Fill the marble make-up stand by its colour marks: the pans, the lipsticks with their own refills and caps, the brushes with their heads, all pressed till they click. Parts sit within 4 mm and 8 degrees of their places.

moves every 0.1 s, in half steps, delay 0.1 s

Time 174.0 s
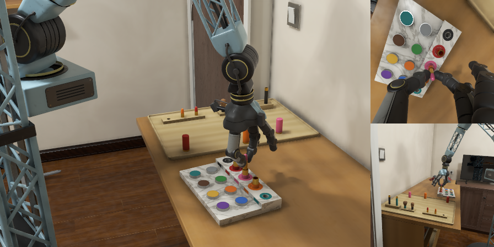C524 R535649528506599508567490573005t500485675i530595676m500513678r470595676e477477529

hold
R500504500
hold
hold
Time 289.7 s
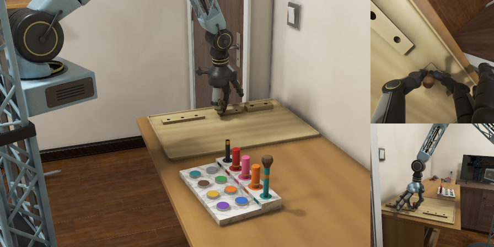C524 R530662657505599509548490587012t500475676i530611668m500510677r470613666e477494621

R501460498r500492505
R501440496i500494503r500492505
R499430470i500494503m500456468r500493504e469446472
R496428437t500537481i500494503m500457469e471438454
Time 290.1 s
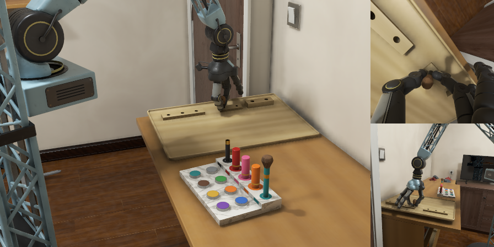C524 R530656657505599510548489587011t500474676i530604672m500509676r470603673e474489619

R495438407500502500500i500494503m500457470e482438434
R496448391i500495502m500458471r500498501
R493464385t500532484m500456469r500498501
R493472385
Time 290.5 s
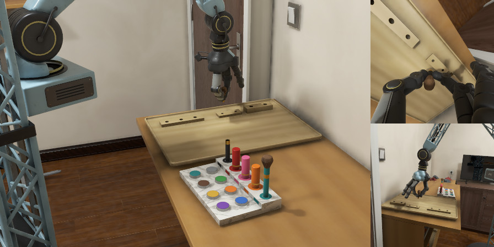C524 R529643641505599510549488587007t500479674i530597675m500509677r470599675e470477607

R492476383
R495478383
R493482385
R495484383
